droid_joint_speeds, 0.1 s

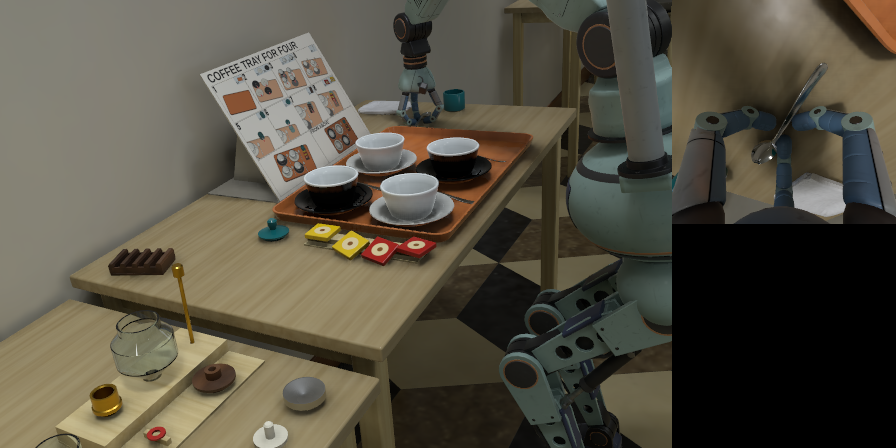R joints 29 46 77 6 47 -37, 498 -292 759, 0 -1 -100, 100 8 0, 21, tips 0 -18 132, 16 9 132, -16 10 132. Torso joints 190. Base. Camera -246 1337 1305, 49 -77 -41, -86 -49 -11

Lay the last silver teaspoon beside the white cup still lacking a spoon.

[0.00, -0.06, 0.02, 0.00, 0.04, 0.00, 0.87, 0.000, 0.031, -0.002, -0.011, -0.011, -0.002, 0.021, -0.011, -0.001, 0.000, 0.000, 0.000, 0.00]
